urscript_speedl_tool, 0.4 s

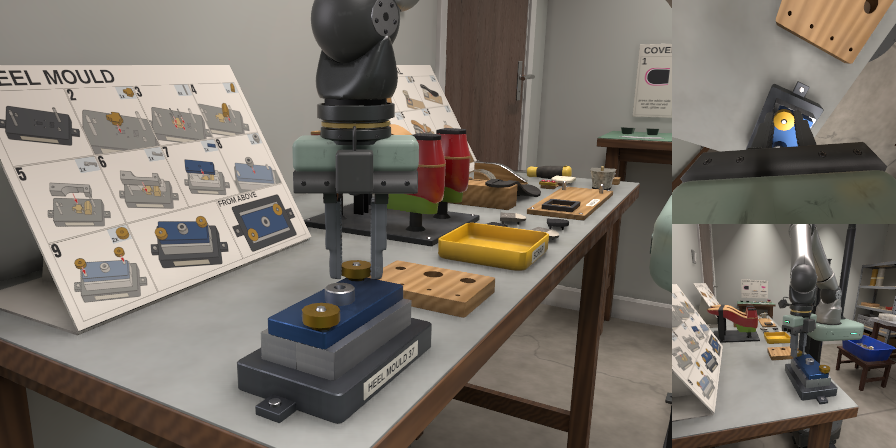R 18 182 574, 0 100 0, 100 0 -6, 27. Camera 1060, 0 24 97, 100 1 0

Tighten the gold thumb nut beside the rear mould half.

speedl(in_tool([0.000, -0.001, 0.000, 0.00, -0.01, 1.15]), a=5)
rq_move(255)
